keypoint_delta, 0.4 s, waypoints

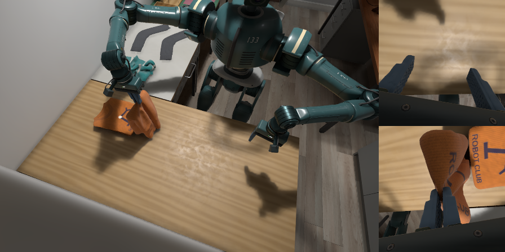R -215 647 498, 18 98 -7, -93 19 30, 6. L 310 723 333, -6 100 0, -87 -5 50, 80. Base. Camera 1673, 1 87 50, 100 -1 0

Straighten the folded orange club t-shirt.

R536536488493502502484501505 L507501478489493495484503507 B500500500
